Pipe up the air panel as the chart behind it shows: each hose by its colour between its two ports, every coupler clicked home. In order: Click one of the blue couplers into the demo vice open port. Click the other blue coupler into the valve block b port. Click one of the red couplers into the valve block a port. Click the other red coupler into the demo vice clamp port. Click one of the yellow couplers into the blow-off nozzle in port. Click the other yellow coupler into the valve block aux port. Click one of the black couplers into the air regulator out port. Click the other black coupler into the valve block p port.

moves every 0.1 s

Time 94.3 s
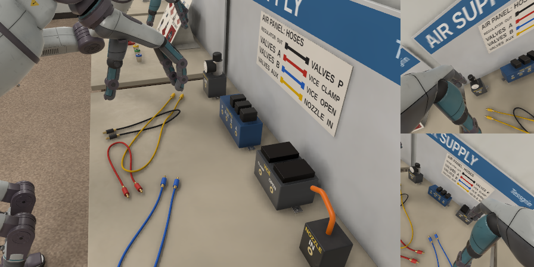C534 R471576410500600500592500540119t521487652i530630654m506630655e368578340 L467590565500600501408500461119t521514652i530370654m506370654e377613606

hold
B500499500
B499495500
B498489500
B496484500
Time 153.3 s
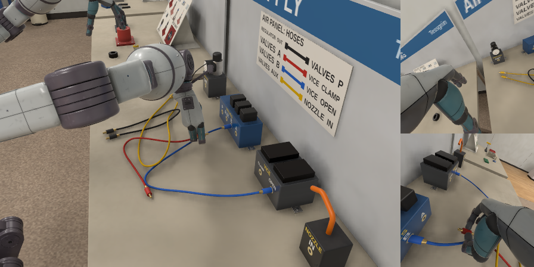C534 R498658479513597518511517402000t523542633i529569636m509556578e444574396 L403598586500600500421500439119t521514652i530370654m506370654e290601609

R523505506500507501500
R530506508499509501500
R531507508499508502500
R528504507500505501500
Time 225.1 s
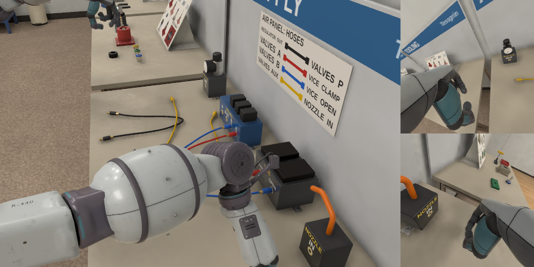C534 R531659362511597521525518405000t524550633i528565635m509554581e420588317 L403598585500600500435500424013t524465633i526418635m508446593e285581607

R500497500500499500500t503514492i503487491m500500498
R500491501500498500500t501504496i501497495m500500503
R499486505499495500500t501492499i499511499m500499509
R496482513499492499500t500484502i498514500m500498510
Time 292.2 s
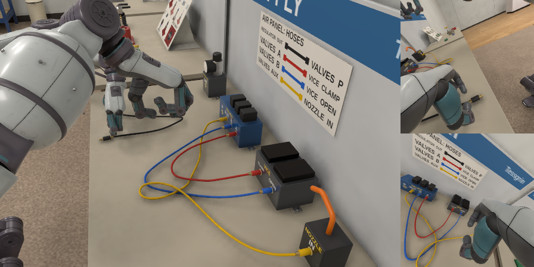C534 R479597411500600500600500509014t524534633i526582635m508554593e411582309 L420661494484598494463499593013t524466633i526418635m508446593e339608597

L490514495
L495512498
L498509499
L499506499t500499500i500502500e500500500
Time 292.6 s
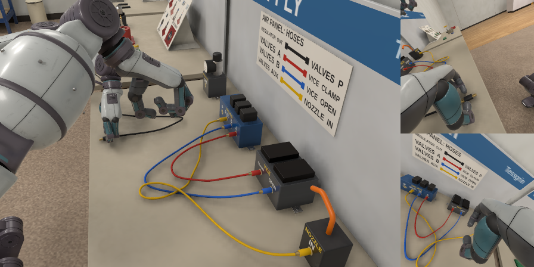C534 R479597412500600500600500509014t524534633i526582635m508554593e411582309 L417666493484598494462499592013t524466633i526418635m508446593e337611598

L500504500t500495500i500505500e500499500
L500502500e500499500
Li501505500
L500501500i501505500
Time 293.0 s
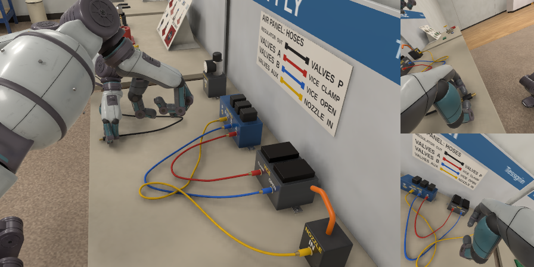C534 R479597412500600500600500509014t524534633i526582635m508554593e411582309 L417667493484598494462499592006t524461633i526423635m508446593e337610598

Lt500499500i501505500
L500501500t500498500i500505500
L500501500t500497500i500505500
L500502500t500496500i500502500
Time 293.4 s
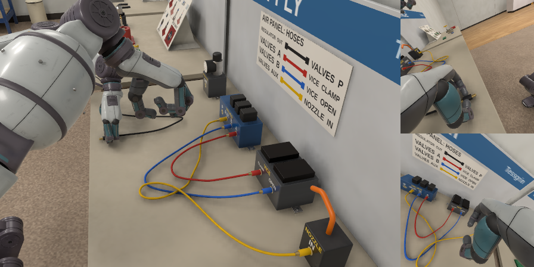C534 R479597412500600500600500509014t524534633i526582635m508554593e411582309 L417668493484598494462499592002t524459633i527429636m508446593e337611598

Lt500498499i500503499m500500499
Lt501492496i502508495m500500496
Lt502487493i503513492
Lt502486493i503514492m500500496
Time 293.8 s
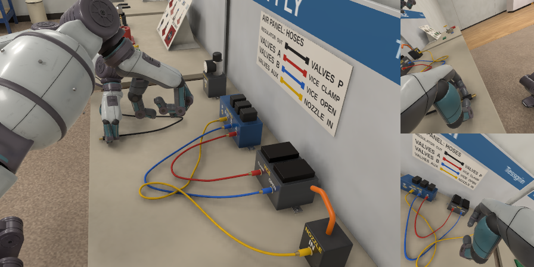C534 R479597412500600500600500509014t524534633i526582635m508554593e411582309 L417668493484598494462499592000t525457632i528430635m508446590e337611598

Lt501485493i502515492m500500496
L500498500m500500496
L500495500m500500496
L500490501500499499500t502486493m500500496
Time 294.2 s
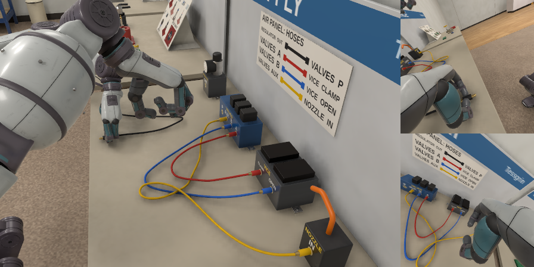C534 R479597412500600500600500509014t524534633i526582635m508554593e411582309 L417667493484598494462499592000t524457633i527430635m509446585e337610598

L501485502500497500500
L503483505500492500500m500500496
L505485507500487500500
L506487509500484500500e488486505
